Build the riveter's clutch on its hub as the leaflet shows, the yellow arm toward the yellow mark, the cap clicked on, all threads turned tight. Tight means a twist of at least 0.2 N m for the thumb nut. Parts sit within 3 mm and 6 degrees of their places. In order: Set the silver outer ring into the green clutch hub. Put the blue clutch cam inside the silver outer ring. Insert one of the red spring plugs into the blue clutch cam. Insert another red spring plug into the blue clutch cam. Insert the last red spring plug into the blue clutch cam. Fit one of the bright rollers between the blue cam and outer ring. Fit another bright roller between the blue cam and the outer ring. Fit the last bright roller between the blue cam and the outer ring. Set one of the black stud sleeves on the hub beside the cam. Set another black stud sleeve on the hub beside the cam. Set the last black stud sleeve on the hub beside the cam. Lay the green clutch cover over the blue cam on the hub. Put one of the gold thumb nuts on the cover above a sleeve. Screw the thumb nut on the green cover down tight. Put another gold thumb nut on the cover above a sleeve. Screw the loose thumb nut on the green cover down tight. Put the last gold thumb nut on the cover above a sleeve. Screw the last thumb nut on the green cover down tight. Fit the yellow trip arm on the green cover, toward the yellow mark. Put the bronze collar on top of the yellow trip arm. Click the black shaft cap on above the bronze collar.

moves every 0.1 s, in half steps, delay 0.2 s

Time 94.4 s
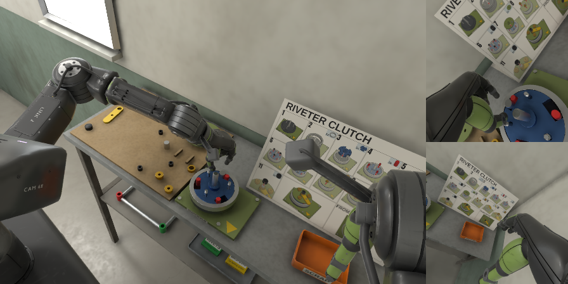C543 R553585300499600499567501575096t515488623i521606624m504606625r487607622l472604602e525574218 L511650393502600501414502448018t515476624i515429626m506457569r490459562l478460556e415597408

L400516537500510500500i500501500m500500502r500500502e391520515
L399518535500510500500l501500501
L401514533500510500500m500500502r500501501l501500501
L401516535498510502500
L401518537498512502500r500501501l500501501
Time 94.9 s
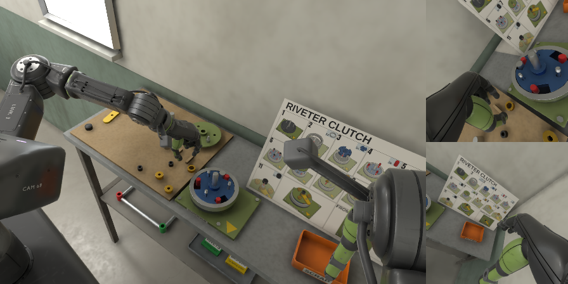C543 R553585301499600499567501575096t515488623i521606624m504606625r487607622l472604602e525574218 L484655403502600501410502456017t515476624i515430625m506457573r490459565l478460558e384604411

L401518537500512502500
L405516534500510502500
L420514527500508502500
L437510521500508500500
L462504514
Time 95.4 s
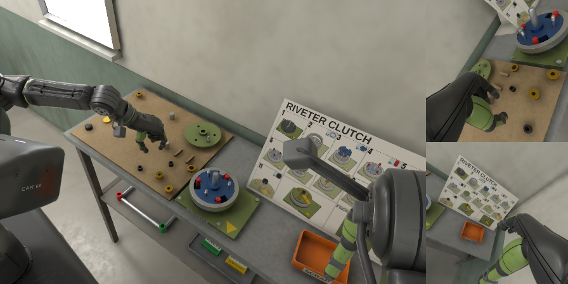C543 R553584301499600499567501575096t515488623i521606624m504606625r487607622l472604602e525574218 L456660413501600501406501466017t515476624i515430625m506457574r490460566l478461560e357614403

L483502508498502502500
L495500503
hold
hold
hold
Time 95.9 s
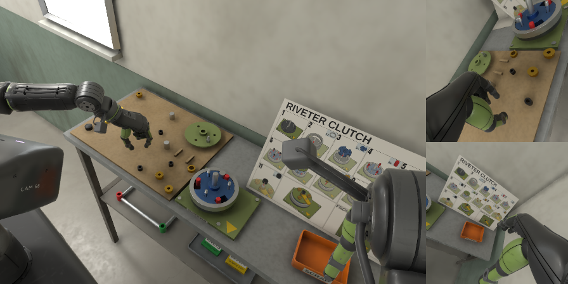C543 R553584301499600499567501575096t515488623i521606624m504606625r487607622l472604602e525574218 L450661415500600500405500469017t515476624i515430625m506457574r490460566l478461560e352616400

hold
hold
L504500499
hold
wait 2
L514498507
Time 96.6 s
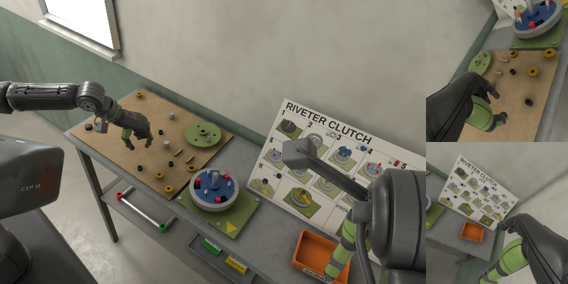C543 R553584301499600499567501575096t515488623i521606624m504606625r487607622l472604602e525574218 L451661415500600500405500469017t515476624i515430625m506457574r490460566l478461560e353616400

L532498516e530486518
L553500528e548478527
L565500536e561480530
L563498536e561484526
L553498530e551488520
L534498517e533490511
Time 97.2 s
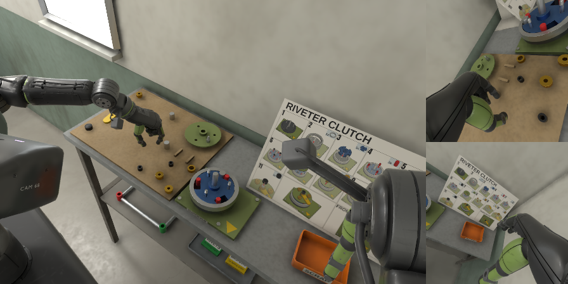C543 R553585301499600499567501575096t515488623i521606624m504606625r487607622l472604602e525574218 L463661421500600500405500469017t515476624i515430625m506457574r490460566l478461560e366611407

L516498509502500498500
L505498503
hold
hold
hold
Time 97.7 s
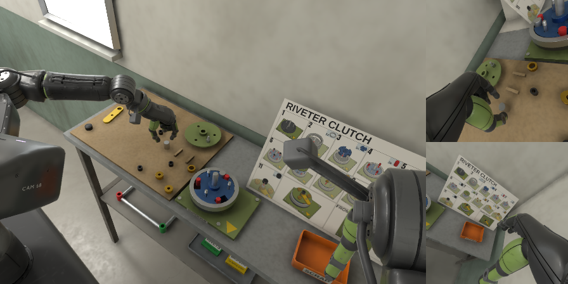C543 R553585301499600499567501575096t515488623i521606624m504606625r487607622l472604602e525574218 L470661425500600500405500469017t515476624i515430625m506457574r490460566l478461560e372610409

hold
hold
hold
L498498498
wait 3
L501502504
L502508508
L504516509
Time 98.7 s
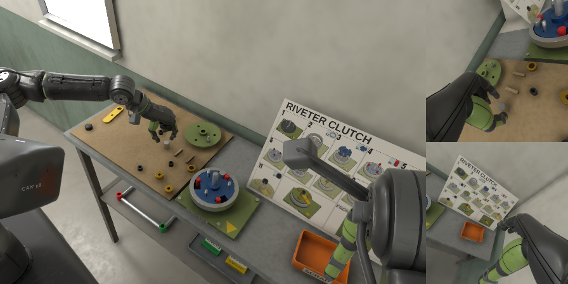C543 R553585301499600499567501575096t515488623i521606624m504606625r487607622l472604602e525574218 L469661425501600500405501469017t515476624i515430625m506457574r490460566l478461560e371610409

L504522509500498502500
L504522507
L501520504500500500500
L500514500
L500506498
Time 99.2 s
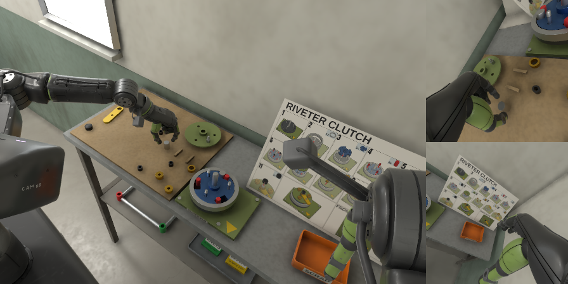C543 R553585301499600499567501575096t515488623i521606624m504606625r487607622l472604602e525574218 L471667428499600500405499468017t515476624i515430625m506457574r490460566l478461560e373612410

L500502498
hold
hold
hold
Lt500495500i500505500
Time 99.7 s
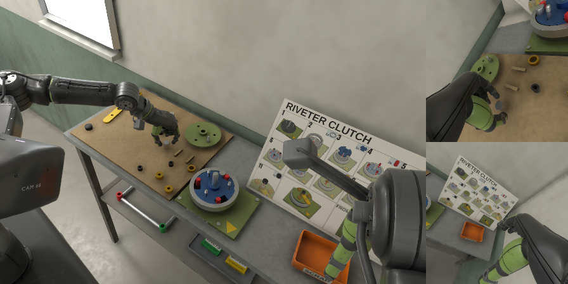C543 R553585301499600499567501575096t515488623i521606624m504606625r487607622l472604602e525574218 L471668428500600500405500468017t515476624i515430625m506457574r490460566l478461560e373612410

L498500500
Li500505500
Lt500496500i500505500
Lt500496500i500505500
Lt500496500i501506500
Lt500498499i500504499
Lt501492498i502509497m500500498r500500498l501500499
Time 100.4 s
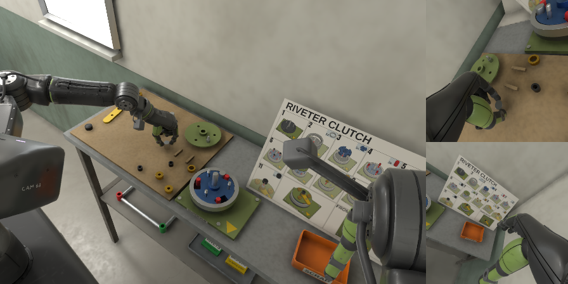C543 R553585301499600499567501575096t515488623i521606624m504606625r487607622l472604602e525574218 L470669428500600500405500468007t515470625i515437626m506457574r490460566l478461560e373612410

Lt501485495i502515494m500500497r500500497l501500497
L500496498t502482494i503516494m500500497
L500482498t502482494m500500497r500500497l501499497
L503466495500498500500m500500497r500500497l501499497
L517462472500494500500i502516494m500500497
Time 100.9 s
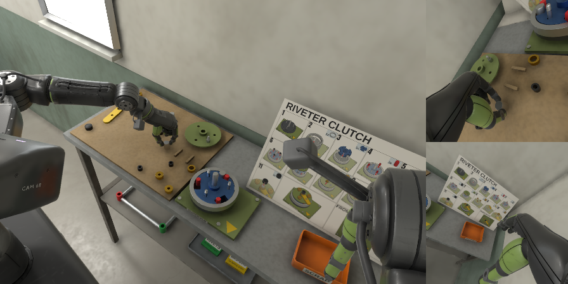C543 R553585301499600499567501575096t515488623i521606624m504606625r487607622l472604602e525574218 L470667428500600500405500468005t515468624i516439625m506457571r490460563l479461556e373612410

L531464444500492500500m500500497r500500497l500500498
L542468426500490500500e538468504
L548470416500488500500m500500497r500499497l500500498
L549472412500488500500
L549472412500488500500m500500497r500499498l500499498
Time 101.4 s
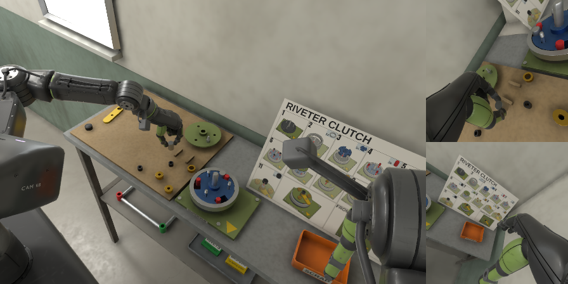C543 R553585301499600499567501575096t515488623i521606624m504606625r487607622l472604602e525574218 L478659415500600500408500462005t515468624i516439625m507456567r490460559l479460553e381605411

L549472414500486500500
L549472412498488500500e584460491
L547474413498488500500m500499499r500499499l500499499e585458484
L546476417500488500500e585462478
L536488435500490500500
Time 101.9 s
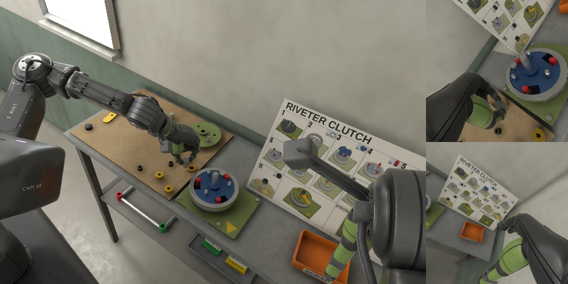C543 R553585301499600499567501575096t515488623i521606624m504606625r487607622l472604602e525574218 L492652391499600500413499451005t515468624i516439625m507456564r490459557l478459551e403596409

L522500459500492500500r500498499
L508504482
L499504496
L498502500
L498500500
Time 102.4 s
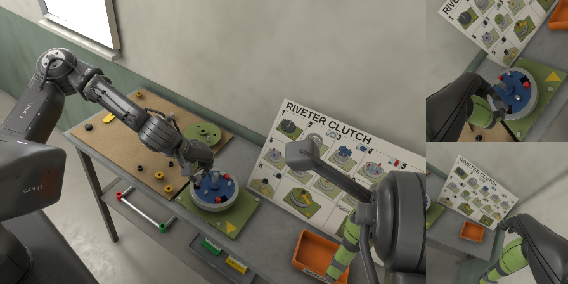C543 R553585300499600499567501575096t515488623i521606624m504606625r487607622l472604602e525574218 L500651378499600500417499445006t515468624i516439625m507455563r490457556l478458551e415593406

hold
hold
hold
L495500503500498498500
L493502504
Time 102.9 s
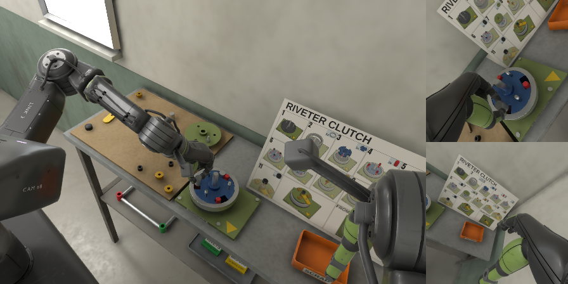C543 R553585300499600499567501575096t515488623i521606624m504606625r487607622l472604602e525574218 L500651378499600500416499445006t515468624i516439625m507455563r490457556l478458551e415593406

L492506502500500498500
L496508501
L498508500
L498508502
L496508503
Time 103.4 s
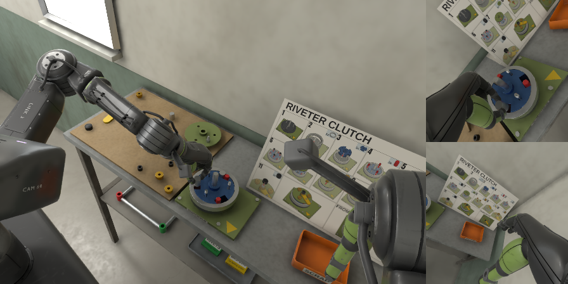C543 R553585300499600499567501575096t515488623i521606624m504606625r487607622l472604602e525574218 L499653379501600500417500445006t515468624i516439625m507455563r490457556l478458551e414594407

L497508505
L497508505
L496506503
L498506500
L498508498
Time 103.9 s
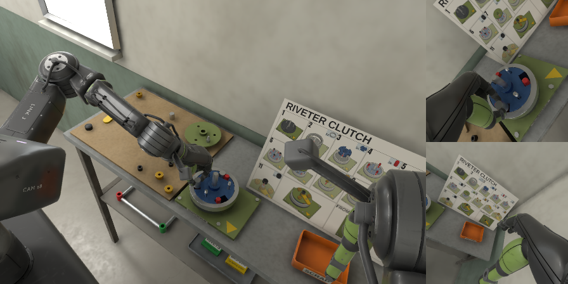C543 R553585300499600499567501575096t515488623i521606624m504606625r487607622l472604602e525574218 L499656380500600500417500445006t515468624i516439625m507455563r490457556l478458551e414596407

L498510498
L498508500
L498508500
L496508501
hold
